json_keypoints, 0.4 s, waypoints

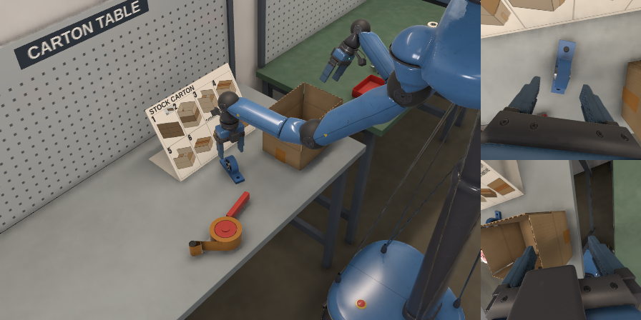R 551 -180 208, 24 40 -88, 0 -91 -41, 94. L 638 321 107, 0 1 -100, -36 -93 -1, 70. Base. Camera -327 1316 1348, 50 -54 -68, -75 -66 -2
{"right": {"points": [521.2, -228.2, 314.1, 550.7, -128.3, 231.7, 550.4, -232.1, 184.6]}, "left": {"points": [637.5, 320.6, 227.4, 621.6, 279.4, 107.1, 654.3, 363.4, 107.8]}, "base": [0.0, 0.0, 0.000]}

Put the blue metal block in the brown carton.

{"right": {"points": [521.2, -227.7, 313.5, 550.7, -127.8, 231.1, 550.3, -231.6, 184.0]}, "left": {"points": [637.8, 320.1, 149.0, 621.4, 278.1, 29.0, 654.0, 362.1, 28.9]}, "base": [-0.1, 0.0, 0.000]}
